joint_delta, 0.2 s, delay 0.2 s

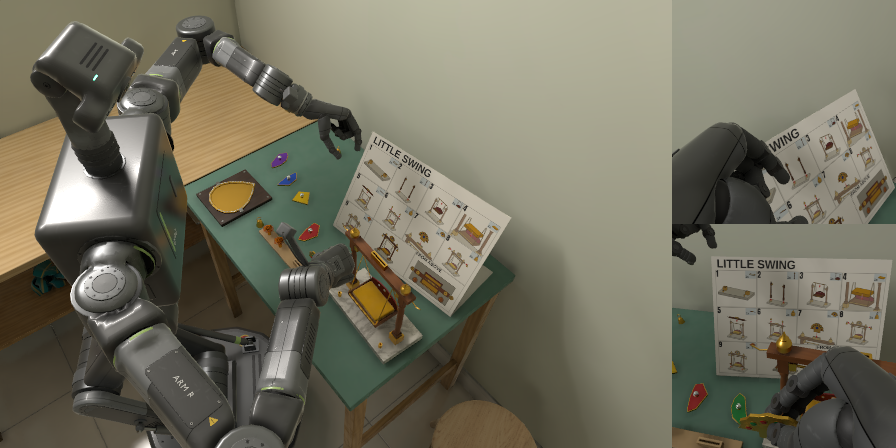R joints 84 57 -95 131 -116 38 -107, 348 -44 248, -24 53 -81, 92 40 -1, 0, tips 15 40 124, 24 51 126, 6 54 125, -10 43 56, -22 42 51. L joints 81 76 -77 135 -132 53 -86, 439 204 332, 28 -50 -82, -96 -22 -19, 19, tips 16 -23 124, 15 -71 126, 6 -43 74, -10 -40 66, -21 -39 60. Torso joints 354. Base. Camera 297 -648 1110, 9 63 -77, 99 -13 0

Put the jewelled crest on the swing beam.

R590467516362717520351500t502514495i497491496m500495498r500500500l501500500 L501500501500502501499499t500499500m500500500r500500500l500500500 B500500500
